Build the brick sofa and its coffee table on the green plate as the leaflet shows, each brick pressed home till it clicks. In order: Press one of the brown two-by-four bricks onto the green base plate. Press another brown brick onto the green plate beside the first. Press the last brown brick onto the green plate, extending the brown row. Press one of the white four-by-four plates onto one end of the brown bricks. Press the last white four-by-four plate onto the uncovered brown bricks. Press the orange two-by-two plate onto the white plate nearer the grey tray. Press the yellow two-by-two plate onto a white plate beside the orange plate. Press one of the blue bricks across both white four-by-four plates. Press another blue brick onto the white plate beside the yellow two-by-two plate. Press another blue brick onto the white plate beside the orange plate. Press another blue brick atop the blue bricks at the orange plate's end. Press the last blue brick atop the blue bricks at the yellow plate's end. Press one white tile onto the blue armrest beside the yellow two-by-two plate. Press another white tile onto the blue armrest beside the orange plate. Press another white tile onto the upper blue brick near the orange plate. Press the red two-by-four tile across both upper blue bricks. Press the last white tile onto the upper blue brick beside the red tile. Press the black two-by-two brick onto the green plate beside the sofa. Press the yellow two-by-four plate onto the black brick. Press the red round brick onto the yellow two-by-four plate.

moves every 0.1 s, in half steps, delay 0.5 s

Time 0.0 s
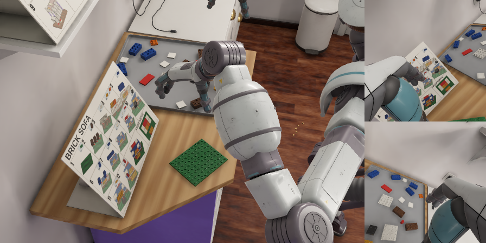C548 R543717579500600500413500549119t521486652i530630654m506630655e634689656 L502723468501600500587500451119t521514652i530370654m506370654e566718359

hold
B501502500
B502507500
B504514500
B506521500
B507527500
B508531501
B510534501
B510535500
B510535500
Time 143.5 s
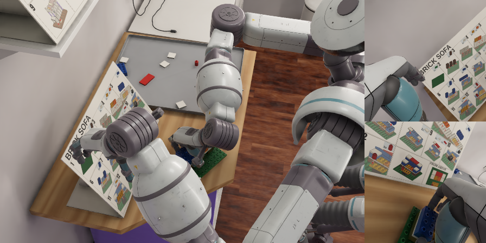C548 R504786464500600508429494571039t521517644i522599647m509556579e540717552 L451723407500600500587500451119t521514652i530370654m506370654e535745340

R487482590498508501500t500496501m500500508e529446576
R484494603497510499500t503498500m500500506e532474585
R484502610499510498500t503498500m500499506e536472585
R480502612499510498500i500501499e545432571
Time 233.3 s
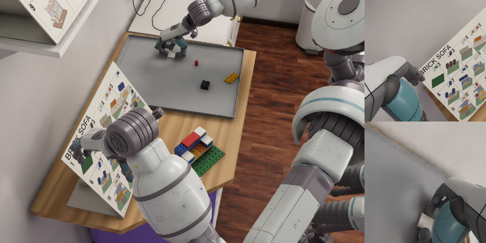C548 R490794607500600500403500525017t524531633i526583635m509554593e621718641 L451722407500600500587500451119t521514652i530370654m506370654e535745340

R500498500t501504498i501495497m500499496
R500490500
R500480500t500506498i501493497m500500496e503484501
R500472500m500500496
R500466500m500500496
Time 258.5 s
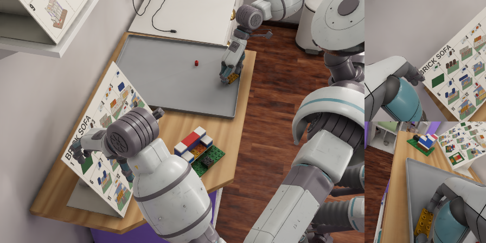C548 R551793571500600501435500424032t524521640i524595639m509554590e663722646 L452722407500600500587500451119t521514652i530370654m506370654e535745339

R500470500t500506498i500496498m500501497
R498474501i501495498m500500497
R498482501t500507498i501494498m500500496
R500492500
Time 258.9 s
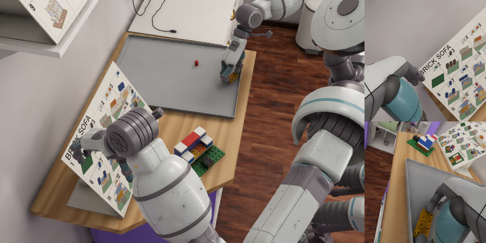C548 R551792571500600501435500424032t523521641i524593639m509554585e663721646 L451723407501600500587500451119t521514652i530370654m506370654e535745340

hold
Rm500501498
hold
R499498498
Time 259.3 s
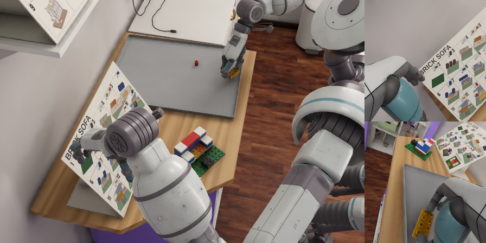C548 R551786571500600500435500424033t523521640i524594638m509555583e664719646 L451723407500600500587500451119t521514652i530370654m506370654e535745340

R499496494
R497492486499500498500
R492492470
R488492454499502498500
R484490438e447484500
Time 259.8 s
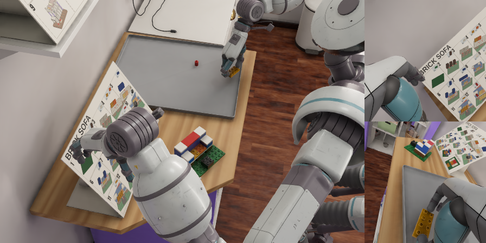C548 R551785571500600500435500424034t523521639i524594638m509556579e664719646 L451723407500600500587500451119t521514652i530370654m506370654e535745340

R479488427e432478497
R474484414502500499500e415476495
R475480402e398474486
R472474397499502498500e392470480
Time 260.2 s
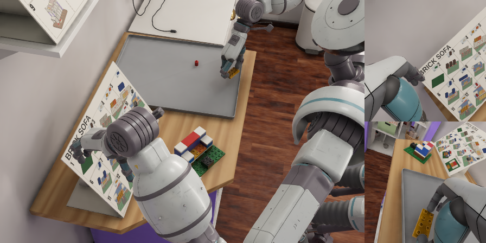C548 R550783566501600500435500424034t523521639i524594638m509556579e661718646 L452722407500600500587500451119t521514652i530370654m506370654e535745340

R472474394e392472476
R471474392e388474469
R470474390500500500500e384472462
R470476390e384470453
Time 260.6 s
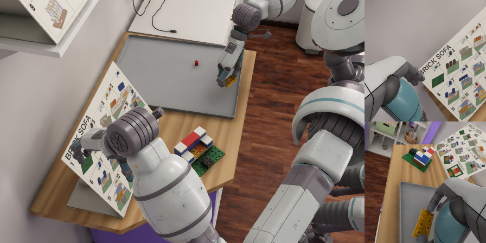C548 R546780550502600501435502424034t523521639i524594638m509556579e647715646 L452722407500600500587499451119t521514652i530370654m506370654e535745339

R470482390499502498500e384472446
R470488390e388478439
R470492390e391484433
R470496390498500501500e394490426
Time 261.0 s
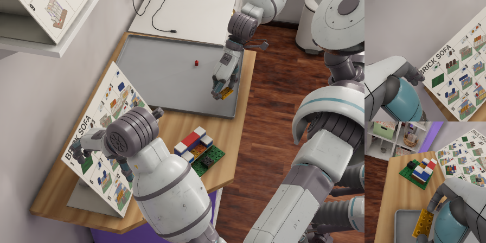C548 R539775528503600500434502425034t523521639i524594638m509556579e623708641 L451723407501600500587499451119t521514652i530370654m506370654e535745339

R469500389e398492420
R470500390e405492416
R470502393500502500500e411496415
R474506400e421500416
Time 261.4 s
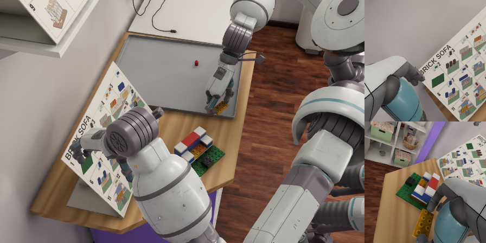C548 R533771505505600501433504426034t523521639i524594638m509556579e598702629 L451722407501600500587499451119t521514652i530370654m506370654e535745339

R477514410e434508423
R480526428497500499500e448516435
R484538447
R491546473
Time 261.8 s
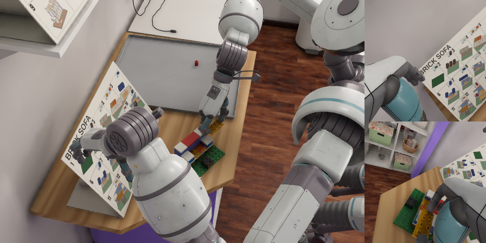C548 R527771482505600501433504426034t523521639i524594638m509556579e577699613 L451722407501600500587499451119t521514652i530370654m506370654e535745339

R496546493500502500500
R498538501
R500526500
R500518500
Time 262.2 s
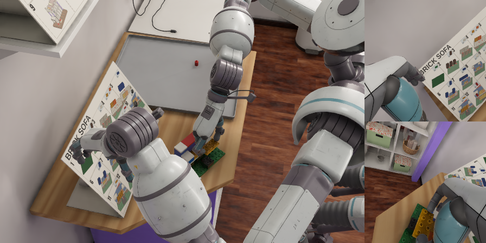C548 R522775464507600501433505426034t523521639i524594638m509556579e562700596 L451722407501600500587499451119t521514652i530370654m506370654e535745339

R501512502499500498500
R501508502
hold
hold
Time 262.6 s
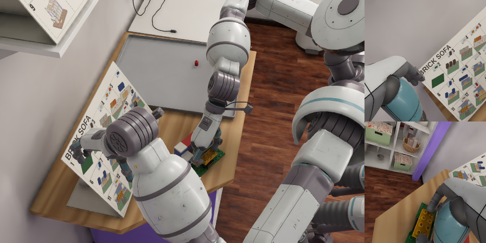C548 R521784462507600501432506427034t523521639i524594638m509556579e558706592 L451723407500600500587500451119t521514652i530370654m506370654e535745340

hold
R497502499
R497504499498502501500
R498504501
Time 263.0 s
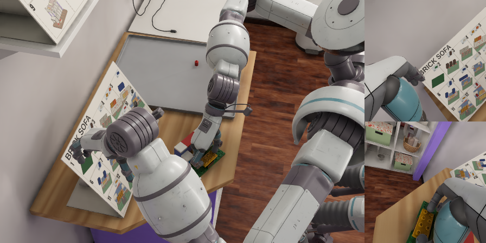C548 R521786462508600500432506427034t523521639i524594638m509556579e558709592 L451723407500600500587500451119t521514652i530370654m506370654e535745340

R500504500
R500504500
hold
R498504501
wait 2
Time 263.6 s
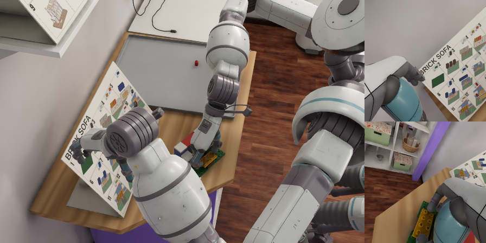C548 R521787462508600499431505427034t523521639i524594638m509556579e558710593 L451723407500600500587500451119t521514652i530370654m506370654e535745340

hold
R500508500t501513497i501489497m500499501e498500497
R500514500t502520496i502483495m500499502e497504495
R500520500t502523495i503481494m500500501e497508495
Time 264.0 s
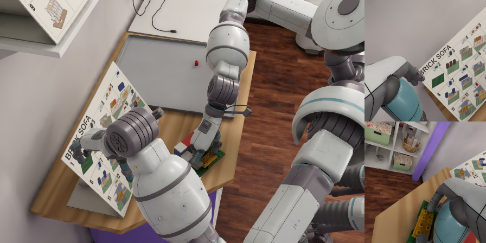C548 R521787462508600499431505427034t523521639i524594638m509556579e558710593 L451722407500600500587500451119t521514652i530370654m506370654e535745340

R500524500t502523494
R500526500m500501499
R500528500i503481493
hold
hold
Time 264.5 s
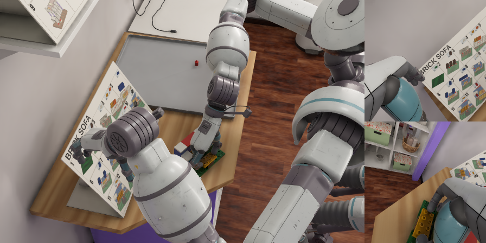C548 R521788462508600499432505427033t523520639i524594637m509555579e558710593 L452722407500600500587500451119t521514652i530370654m506370654e535745340

hold
R500514500t501512498i501490498
R501502502t500501500i500500501
R500498500t500499501
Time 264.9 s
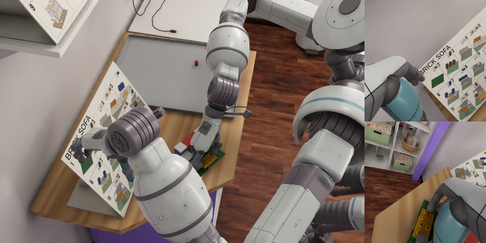C548 R521789462507600499431505427034t523520638i524593637m509556579e557711592 L452722407500600500587500451119t521514652i530370654m506370654e535745340

R500494500t499499502i500501502
R500484500i499502503
R501472502t499497506i499504507m500499504
R500458500i499502507m500500507e505466502
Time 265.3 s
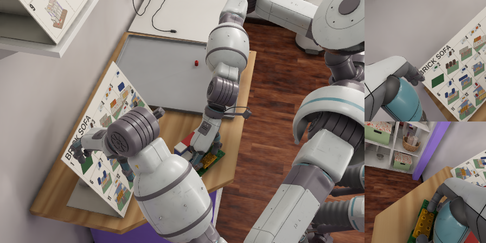C548 R521789462508600500431505427035t523519638i524593636m509556579e557710592 L452722407500600500587500451119t521514652i530370654m506370654e535745340

R499448503i499503506m500500507
R499442519t499500501m500500507
R498442540t500501500m500499506
R495458569m500499505e546474557
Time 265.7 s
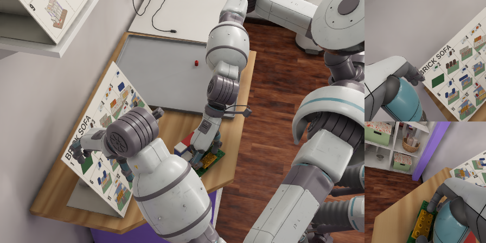C548 R521786462508600499431505427037t522518640i524595639m509556579e558710592 L451722407500600500587500451119t521514652i530370654m506370654e535745340

R495476590500500500500m500499504e558486571
R494490604e567500579
R494498607501500502500e573512581
R495502609e573516573
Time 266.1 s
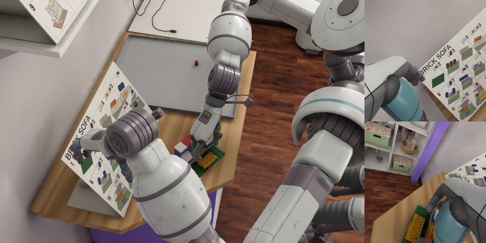C548 R521776465507600499431505427040t522516645i522599647m509555588e560703594 L451723407500600500587500451119t521514652i530370654m506370654e535745339

R494502607e576512570
R494500607500500500500e577514563
R494502607501500502500e580512561
R495506609e580516556
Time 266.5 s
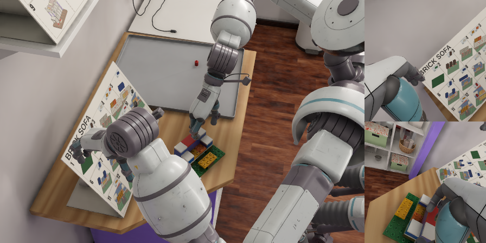C548 R520771484507600499431504427039t522517645i522599647m509554593e572700608 L451722407500600500587500451119t521514652i530370654m506370654e535745340

R494504607e576520549
R495510606500500500500e576522545
R494510607501500502500
R494512607
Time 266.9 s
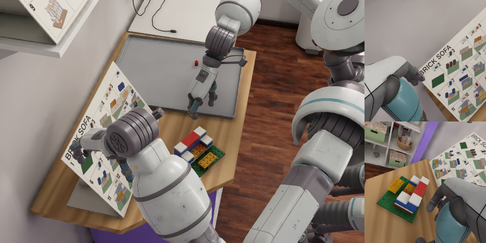C548 R519771506505600499431503427039t522517645i522599647m509554593e588703623 L451723407500600500587500451119t521514652i530370654m506370654e535745340

R494514607e565524530
R494514607501500502500e565516525
R494514607
R494512607
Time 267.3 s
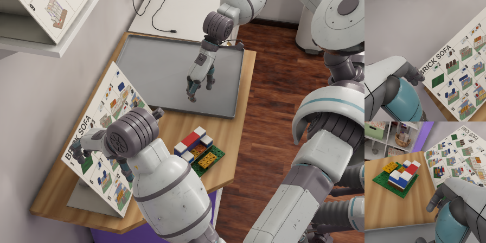C548 R518772528504600499431502427039t522517645i522599647m509554593e604708633 L451723407500600500587500451119t521514652i530370654m506370654e535745340

R495516606503500501500
R494512604e544514512
R495510601501500502500e540510510
R495510592e534512508
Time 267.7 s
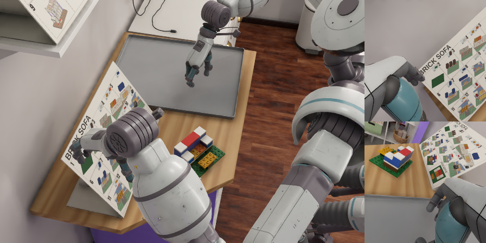C548 R517775551503600499431501427039t522517645i522599647m509554593e619713640 L451722407500600500587500451119t521514652i530370654m506370654e535745340

R496512583501502502500e529512507
R496518566e521512504
R497520552501500502500e515510503
R497522531
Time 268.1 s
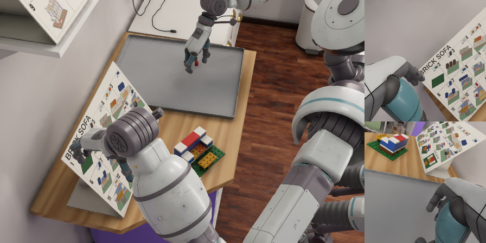C548 R516778573502600500432501427039t522517645i522599647m509554593e630717643 L451723407500600500587500451119t521514652i530370654m506370654e535745340

R500524516
R498516505
R499508503
R500504500
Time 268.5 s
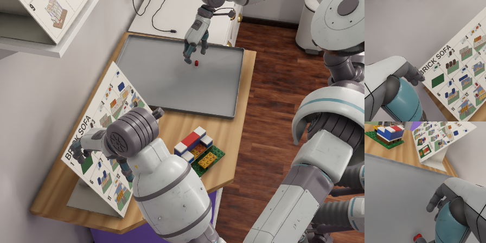C548 R515780589501600500431500428039t522517645i522599647m509554593e637720645 L451722407500600500587500451119t521514652i530370654m506370654e535745340

hold
hold
hold
R500506500t501504494i501497494
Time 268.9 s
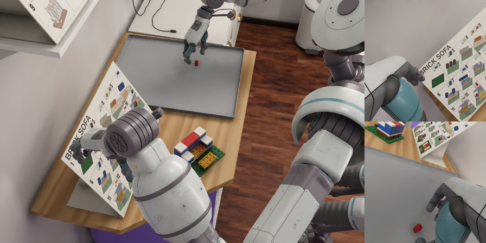C548 R515784592500600500431500427039t522517645i522599647m509554593e638722645 L451723407500600500587500451119t521514652i530370654m506370654e535745340

R500512500t501505492i501496492
R500514500t501505492i501496492
R499512498t501504493i501496493
R499510498t501504496i501495496
R500510500i501495498
Rt500503500i500496500
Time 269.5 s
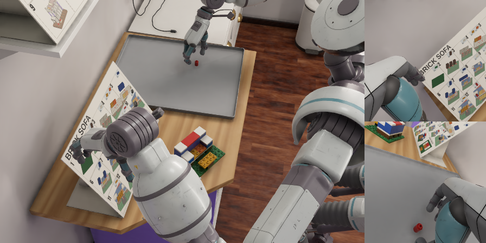C548 R515785592500600500431500427038t522518644i523598645m509554593e638722645 L451722407500600500587500451119t521514652i530370654m506370654e535745340

R500504500t500502500i500495500
R500502500i500495500
Rt501503500i501495500
R500502500t500504500i500495500
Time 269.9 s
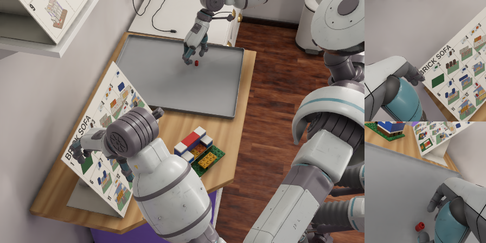C548 R515788592500600500431500427028t524524634i524592635m509554593e637723645 L451723407500600500587500451119t521514652i530370654m506370654e535745340

R500504500t500504500i501495500
R500512500t500504500i501495500
R500520500t500504500i501495500
R500518500t500504500i500495500
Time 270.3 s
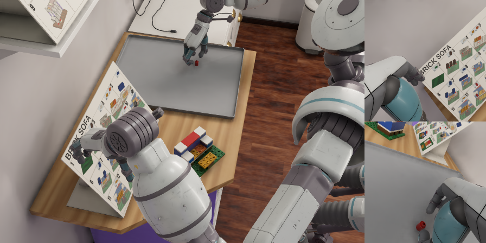C548 R515789592500600500431500427022t524527634i525586635m509554593e637724645 L451722407500600500587500451119t521514652i530370654m506370654e535745340

R500512500t500504499i500495500
Rt500504499i500495500
Rt500504500i501495500
Rt500503500i501495500
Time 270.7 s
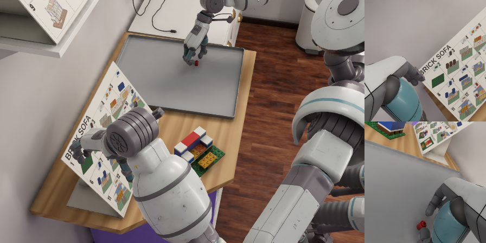C548 R515790592500600500431500427015t524531634i526580635m509554593e637724645 L451722407500600500587500451119t521514652i530370654m506370654e535745340

Rt500504500i501495500
Rt500500499i500499499
Rt500502499i500498498m500500498
Rt501504498i501496497m500499496
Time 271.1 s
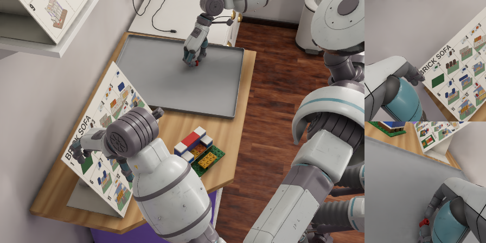C548 R515793592500600500431500427007t524536633i527574635m509554593e637726645 L451723407500600500587500451119t521514652i530370654m506370654e535745340

Rt501505498
R499496498t501507498i501495498m500500496
R499490498m500500496
R500480500i500494498m500500496e503486501
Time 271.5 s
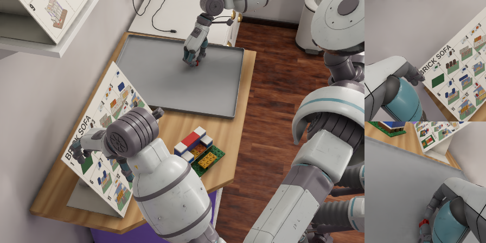C548 R515792592500600500431500427003t524539634i527570636m509554593e637726645 L451722407500600500587500451119t521514652i530370654m506370654e535745340

R500472500m500500496
R500468500t500505498i501494498m500500496
R500468500
R500474500t500504498i501496498m500500496
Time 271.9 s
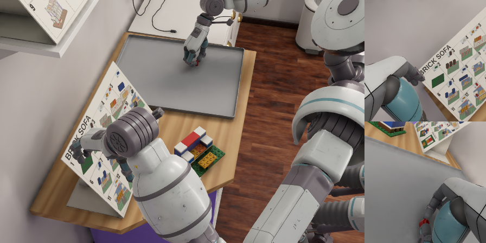C548 R515792592500600500431500427002t524539633i528570635m509553589e637726645 L451723407500600500587500451119t521514652i530370654m506370654e535745340

R500482500t500502499i500497499m500501498
R500492500m500501500
Rm500501502
hold
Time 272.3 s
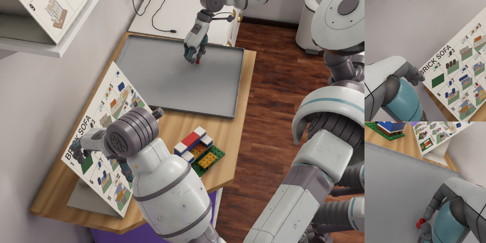C548 R515787592500600500431500427000t525541633i527569635m509554584e637723645 L451722407500600500587500451119t521514652i530370654m506370654e535745340

hold
R499496494
R499490487
R502488471
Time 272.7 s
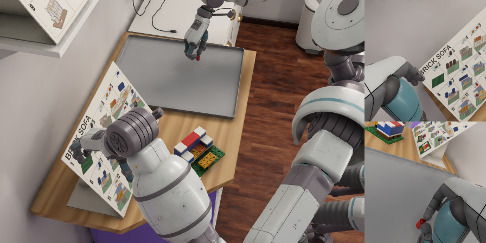C548 R515783592500600500431500427000t524540633i527568636m509554581e638722645 L451723407500600500587500451119t521514652i530370654m506370654e535745340

R502490455498500501500e493490499
R501490437e485486497
R502490426498500501500m500500501e479488496
R501488412498500501500e471488493
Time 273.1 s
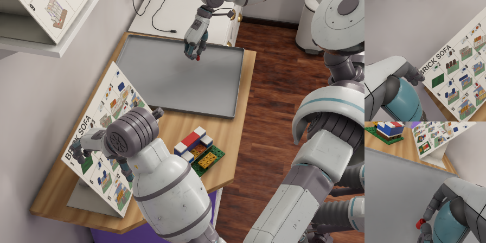C548 R515783591500600500431500427001t524540633i527568636m509555582e637722645 L451722407500600500587500451119t521514652i530370654m506370654e535745340

R502490402e460488490
R502484393497500499500e455486489
R503482391t501503499i501497498e451480486
R503480388t501504499i501496498m500500499e445480483
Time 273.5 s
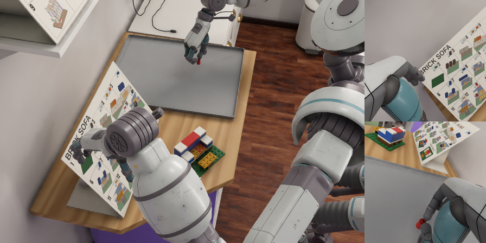C548 R515780581500600499431499427001t524540633i527568636m509555582e635720645 L451722407500600500587500451119t521514652i530370654m506370654e535745339

R502478389497500502500i501496497m500500498e443476480
R502482389t500505498i501495497m500501497e439478477
R503480391t500506498m500501497e433476471
R504484390e429478467
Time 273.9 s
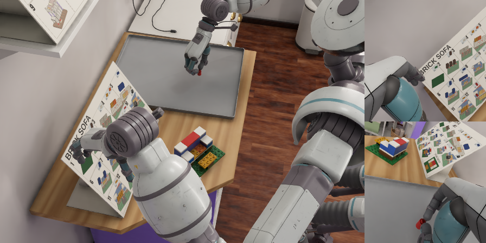C548 R515778560500600498431499427001t524540633i527568636m509555583e628717643 L451723407501600500587499451119t521514652i530370654m506370654e535745339

R502480389497500502500e429478464
R503486388t501506497m500500499e427480461
R504488390e423482454
R503492388497500499500e420484448
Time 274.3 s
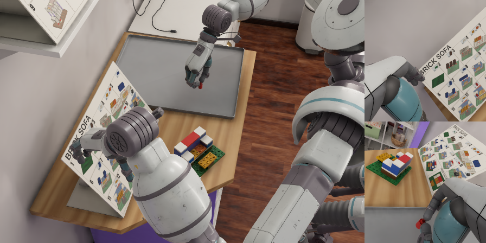C548 R516774537499600497431497428001t525540634i528568636m509556581e615712638 L451722407500600500587499451119t521514652i530370654m506370654e535745340

R502496389e421488446
R502498389497500502500e422488438
R503498388
R504500390
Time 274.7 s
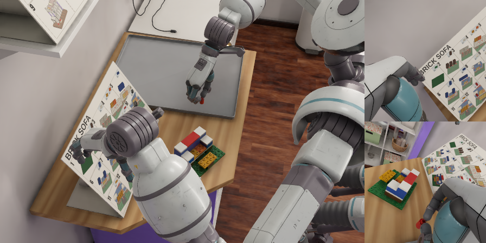C548 R516770514499600496431496428001t524540634i528568636m509556579e600707631 L451722407501600500587499451119t521514652i530370654m506370654e535745339

R501500392498498501500e426500425
R502504398496498500500e434504427
R503510407e442510434
R503522425e451520442
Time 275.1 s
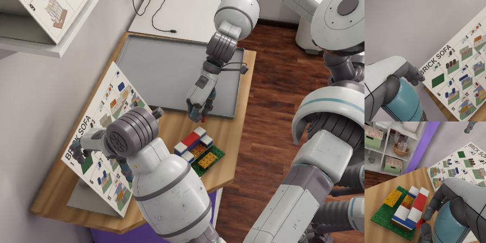C548 R516770490499600494431495428001t524541634i528568636m509556579e582704619 L451723407501600500587499451119t521514652i530370654m506370654e535745339

R502530442e462524453
R501540465497500502500e477534476
R500540484e489536492
R501538497e496534500
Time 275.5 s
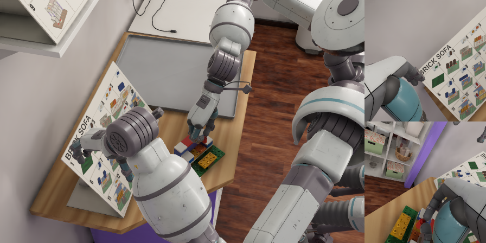C548 R517770468500600493432495427001t524541634i528568636m509556579e567703603 L451723407501600500587499451119t521514652i530370654m506370654e535745339

R500524500498502501500e498524501
R500518500e500516504
R503514501498500501500e501508502
R500506500e501504502
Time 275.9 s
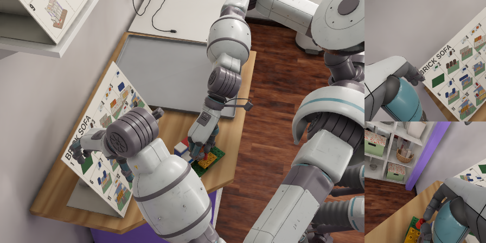C548 R517777457499600492432494427001t524541634i528568636m509556579e558707593 L451723407500600500587500451119t521514652i530370654m506370654e535745340

R500502500
hold
R500500500
hold
